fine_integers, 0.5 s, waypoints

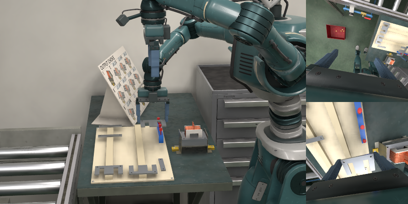R 406 -254 110, 1 7 -100, -100 0 -1, 96. L 430 234 442, 0 0 -100, 0 -100 0, 110. Base. Camera 515 1585 788, -6 -95 -31, -100 6 -1
40561,-25387,11001,-21855,21788,619,9563,43027,23439,44173,31401,22,-18,11000,0,0,0

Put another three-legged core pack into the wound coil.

28553,-32008,8426,-21861,21820,650,8573,43015,23440,44183,31409,21,-6,11000,-23,-9,-1
